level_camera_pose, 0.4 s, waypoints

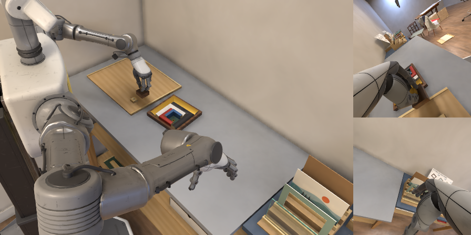R 109 817 597, 0 100 0, 91 0 42, 104, tips 9 -10 133, 25 112 135, 6 113 135, -11 113 131. L -155 1060 1318, 0 100 0, -68 1 73, 11, tips 16 -35 134, 26 -62 135, 7 -64 135, -11 -45 61. Base. Camera 1194, 1 69 72, 100 -1 0
R527704399500600500591500542104t500500500i500500500m500500500r500500500 L461765579500600500432501573011t500500500i500500500m500500500r500500500 B500500500

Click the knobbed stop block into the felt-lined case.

L481763565501600499429502570000t501486496i499506498m500508497r500500499
